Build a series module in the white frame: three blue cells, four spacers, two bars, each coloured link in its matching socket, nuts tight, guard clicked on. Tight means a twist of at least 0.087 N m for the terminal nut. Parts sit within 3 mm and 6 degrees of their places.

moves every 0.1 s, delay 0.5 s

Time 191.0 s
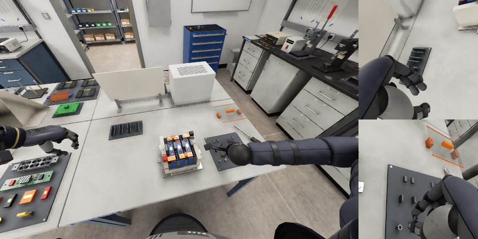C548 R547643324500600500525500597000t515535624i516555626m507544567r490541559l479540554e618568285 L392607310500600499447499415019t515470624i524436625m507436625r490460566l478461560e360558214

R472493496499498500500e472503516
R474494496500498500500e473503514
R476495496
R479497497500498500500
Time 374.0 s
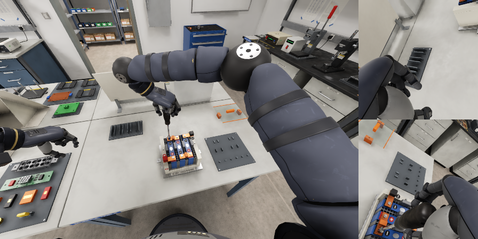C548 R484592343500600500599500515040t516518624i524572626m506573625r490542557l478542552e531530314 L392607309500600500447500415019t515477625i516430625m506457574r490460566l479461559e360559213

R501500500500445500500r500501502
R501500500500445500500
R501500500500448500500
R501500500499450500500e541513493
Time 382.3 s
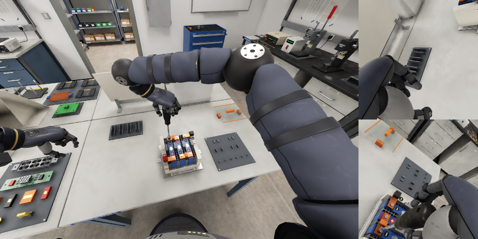C548 R484592343500600500596500528037t515519625i524571626m506572625r490542557l478541552e535531315 L392607309500600500447500415019t515477625i516430625m506457574r490460566l479461559e360558213

R502501500500446500500r500500502l501500502e551505495
R501501500499448500500
R501500500499450500500l500500502
R500500500499454501500l500500501
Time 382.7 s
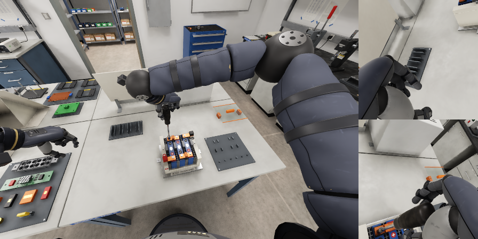C548 R484592343501600500544499590044t515517624i524577626m506576625r490540563l478539556e551526316 L392607309500600500447500415019t515477625i516430625m506457574r490460566l479461559e360558213

R500500501499459501500e523511495
R500500502499462501500
R500500502499463500500
R501501501499463500500e502518503
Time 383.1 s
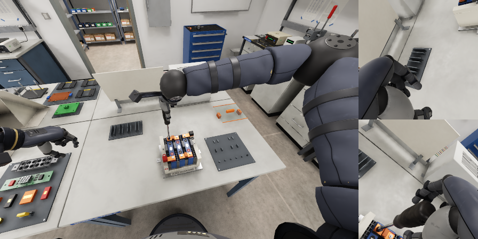C548 R484592343501600501464500593044t515517624i524577626m506576625r490541566l479539558e572528314 L392607309500600500447500415019t515477625i516430625m506457574r490460566l479461559e360558213

R501501501500462500500
R500500500500459500500
R500500500499456500500
R500500501500452500500e467518511
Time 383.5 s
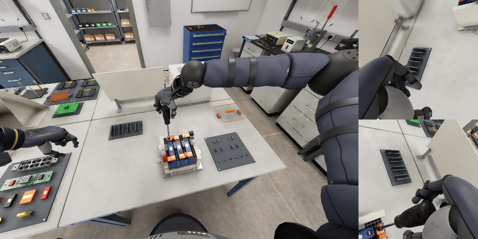C548 R484591343501600501415500552044t515517624i524577626m506576625r490541566l479539559e582534312 L392607309500600500447500415019t515477625i516430625m506457574r490460566l479461559e360558213

R499501500500448500500
R499500500500445499500e447505509 Le500501500
R499500500500445499500
R499500499500459499500
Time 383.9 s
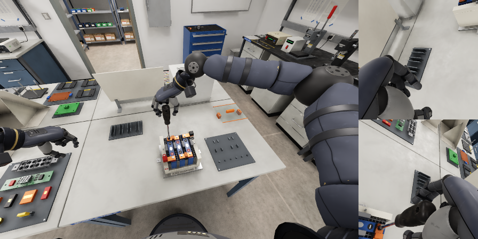C548 R484592343501600501400501496044t515517625i524577626m506576625r490541566l479539559e580544315 L392607309500600500447500415019t515477625i516430625m506457574r490460566l479461559e360558213

R500500499500482499500
R502500500501496499500
hold
hold
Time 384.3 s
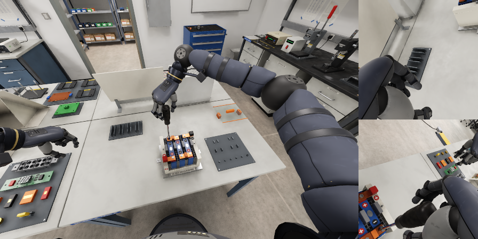C548 R484592343500600501431500427044t515517625i524577626m506576625r490541566l479539559e562550319 L392607309500600500447500415019t515477625i516430625m506457574r490460566l479461559e360559213

hold
hold
R498500500
hold
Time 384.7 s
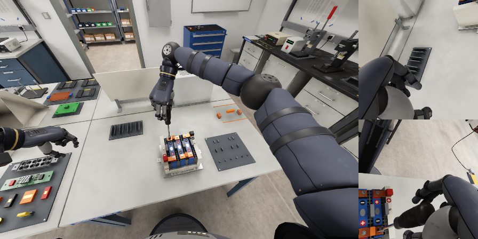C548 R484592343500600500462500407044t515517625i524577626m506576625r490541566l479539559e551550320 L392607309500600500447500415019t515477625i516430625m506457574r490460566l479461559e360559213

hold
Rt500501500i499498500m500499500
Rt500505500i499494500m500495500
hold
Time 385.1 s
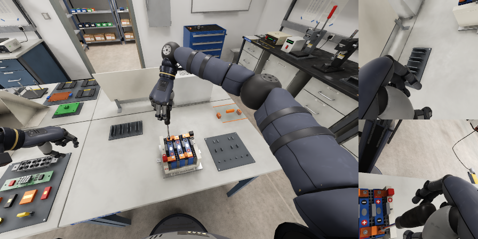C548 R484592343500600501462501407044t515517625i524577626m506576625r490541566l479539559e551550320 L392607309500600500447500415019t515477625i516430625m506457574r490460566l479461559e360559213

Rt500505500i500494500m500495500
Rt500504500i500494500m500495500
Rt500504500i500494500m500495500
Rt500505500i500494500m500495500
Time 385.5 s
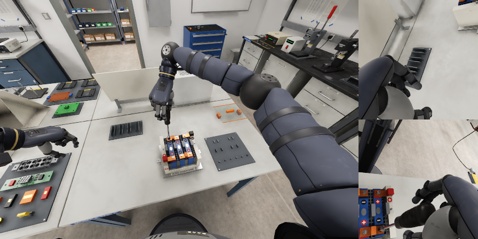C548 R484592343500600501462501407044t515517625i524576626m506576625r490541566l479539559e550550320 L392607309500600500447500415019t515477625i516430625m506457574r490460566l479461559e360559213

Rt500500499i500494500m500499500
Rt500506499i500497499m500498499
Rt501514497i499495498m500495498r500500497l500500498
Rt502522495i499493497m500492497l501500497
